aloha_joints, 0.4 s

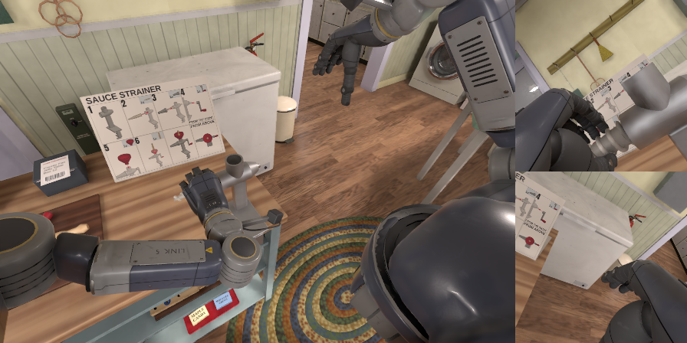R joints 84 94 -43 97 85 -96 27, 423 -407 380, 12 7 -99, 97 -23 10, 96, tips 15 -12 123, 21 106 124, 4 106 125, -13 107 122, -28 104 102. L joints -13 79 -110 92 -2 -104 112, 487 -121 157, 74 -4 -67, -67 1 -74, 25, tips 15 -27 124, 20 -68 125, 4 -67 125, -12 -64 122, -28 -65 109. Torso joints 552. Base. Camera 95 -35 596, 61 -36 -71, -51 -86 0
[-0.219, 1.381, -1.914, 1.613, -0.029, -1.812, 1.950, 0.26, 0.015, -0.027, 0.124, 0.020, -0.068, 0.125, 0.004, -0.067, 0.125, -0.012, -0.064, 0.122, -0.028, -0.065, 0.109, 1.468, 1.641, -0.754, 1.700, 1.489, -1.672, 0.480, 1.00, 0.015, -0.012, 0.123, 0.021, 0.106, 0.124, 0.004, 0.106, 0.125, -0.013, 0.107, 0.122, -0.028, 0.104, 0.102, 0.552, 0.000, 0.000, 0.000]

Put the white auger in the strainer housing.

[-0.268, 1.385, -1.900, 1.564, -0.014, -1.804, 1.951, 0.11, 0.021, -0.068, 0.105, 0.020, -0.043, 0.116, 0.004, -0.057, 0.121, -0.012, -0.059, 0.120, -0.028, -0.065, 0.109, 1.468, 1.643, -0.753, 1.700, 1.490, -1.673, 0.481, 1.00, 0.015, -0.012, 0.123, 0.021, 0.106, 0.124, 0.004, 0.106, 0.125, -0.013, 0.107, 0.122, -0.028, 0.104, 0.102, 0.551, 0.000, 0.000, 0.000]
